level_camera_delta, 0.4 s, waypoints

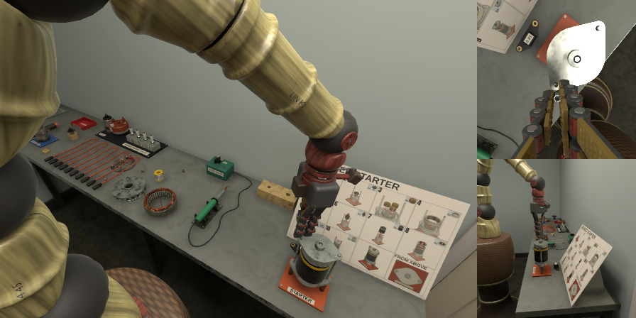R 172 477 359, 0 100 0, 15 0 -99, 6. Base. Camera 710, 1 60 80, 100 -2 0

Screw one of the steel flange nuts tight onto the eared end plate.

R499512499500500500494 B500500500
